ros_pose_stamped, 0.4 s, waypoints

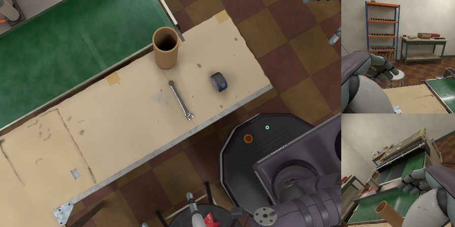R 484 -66 475, 3 95 -31, 100 -4 0, 114, tips 15 -24 137, 21 109 141, 4 109 141, -13 110 136, -28 111 118. L 257 532 506, 68 24 -69, 6 -96 -27, 114, tips 15 24 137, 21 -109 141, 4 -109 140, -13 -110 136, -28 -111 118. Camera 396 454 1420, 7 -5 -100, -50 -86 1
right_pose: {position: {x: 0.4836, y: -0.0661, z: 0.4749}, orientation: {x: -0.583, y: -0.562, z: -0.422, w: 0.408}}
right_gripper: {position: 0.1142}
right_thumb: {thumb_x: 0.0151, thumb_y: -0.0244, thumb_z: 0.1374}
right_index: {index_x: 0.0211, index_y: 0.1092, index_z: 0.1406}
right_middle: {middle_x: 0.0039, middle_y: 0.1095, middle_z: 0.1405}
right_ring: {ring_x: -0.0126, ring_y: 0.1100, ring_z: 0.1359}
right_little: {little_x: -0.0281, little_y: 0.1111, little_z: 0.1182}
left_pose: {position: {x: 0.2570, y: 0.5320, z: 0.5060}, orientation: {x: -0.920, y: 0.020, z: -0.366, w: 0.138}}
left_gripper: {position: 0.1142}
left_thumb: {thumb_x: 0.0150, thumb_y: 0.0244, thumb_z: 0.1374}
left_index: {index_x: 0.0210, index_y: -0.1094, index_z: 0.1406}
left_middle: {middle_x: 0.0039, middle_y: -0.1093, middle_z: 0.1405}
left_ring: {ring_x: -0.0125, ring_y: -0.1100, ring_z: 0.1359}
left_little: {little_x: -0.0281, little_y: -0.1111, little_z: 0.1181}

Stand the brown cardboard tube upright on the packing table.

right_pose: {position: {x: 0.4837, y: -0.0656, z: 0.4749}, orientation: {x: -0.582, y: -0.562, z: -0.422, w: 0.408}}
left_pose: {position: {x: 0.3527, y: 0.5760, z: 0.5153}, orientation: {x: -0.891, y: 0.127, z: -0.405, w: 0.162}}
